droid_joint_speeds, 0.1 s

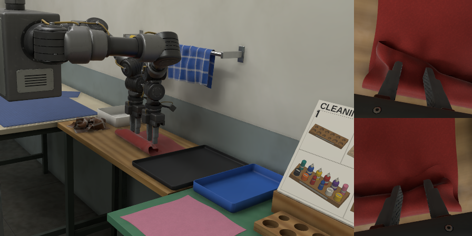R joints 90 13 -119 86 -61 2 -12, 536 -134 41, 0 0 -100, -7 -100 0, 34. L joints 92 -7 -127 72 -55 13 -11, 546 13 41, 0 0 -100, -6 -100 0, 34. Torso joints 749. Base. Camera -409 -1453 598, 61 75 -27, 78 -62 5

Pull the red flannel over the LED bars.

[-0.01, 0.00, 0.00, -0.01, 0.00, 0.00, -0.01, 0.69, 0.00, -0.01, 0.00, -0.01, 0.00, 0.00, 0.00, 0.69, 0.000, 0.000, 0.000, 0.00]
